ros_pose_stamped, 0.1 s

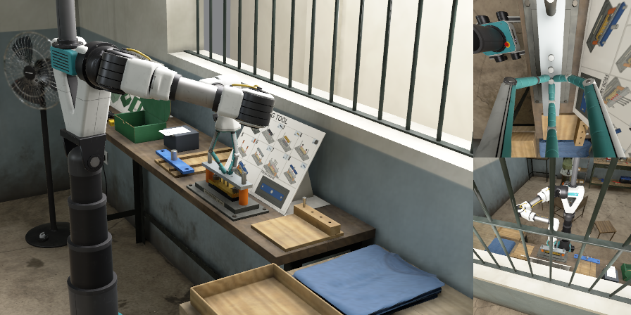R 449 -168 111, 0 -3 -100, 78 -62 2, 8, tips 0 -12 199, 8 4 199, -9 4 199. Base. Camera -883 -1799 916, 60 72 -34, 77 -64 1
pose: {position: {x: 0.4487, y: -0.1675, z: 0.1113}, orientation: {x: 0.900, y: 0.435, z: -0.007, w: 0.015}}
gripper: {position: 0.0080}
thumb: {thumb_x: 0.0000, thumb_y: -0.0120, thumb_z: 0.1986}
index: {index_x: 0.0076, index_y: 0.0042, index_z: 0.1989}
middle: {middle_x: -0.0095, middle_y: 0.0044, middle_z: 0.1990}
base: {forward: 0.0000, left: 0.0000, turn_left: 0.000}

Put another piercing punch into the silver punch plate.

pose: {position: {x: 0.4484, y: -0.1675, z: 0.1110}, orientation: {x: 0.900, y: 0.435, z: -0.008, w: 0.015}}
gripper: {position: 0.0088}
thumb: {thumb_x: 0.0000, thumb_y: -0.0131, thumb_z: 0.1987}
index: {index_x: 0.0086, index_y: 0.0047, index_z: 0.1989}
middle: {middle_x: -0.0105, middle_y: 0.0049, middle_z: 0.1991}
